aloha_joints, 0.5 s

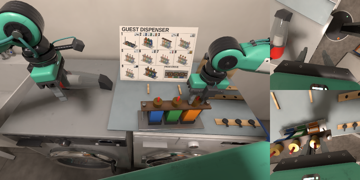R joints 114 75 -110 140 98 -88 -103, 368 -309 167, -1 0 -100, -23 -97 0, 33. L joints 103 45 -84 124 -74 97 -8, 443 158 251, 0 0 -100, -100 -3 0, 54. Torso joints 632. Base. Camera 130 -16 570, 64 -13 -76, -20 -98 0
[1.794, 0.779, -1.471, 2.163, -1.297, 1.695, -0.137, 0.49, 1.998, 1.304, -1.912, 2.438, 1.707, -1.538, -1.798, 0.30, 0.632, 0.000, 0.000, 0.000]

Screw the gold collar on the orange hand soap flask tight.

[1.794, 0.779, -1.471, 2.163, -1.297, 1.695, -0.137, 0.49, 1.983, 1.306, -1.902, 2.439, 1.699, -1.536, -1.486, 0.21, 0.632, 0.000, 0.000, 0.000]
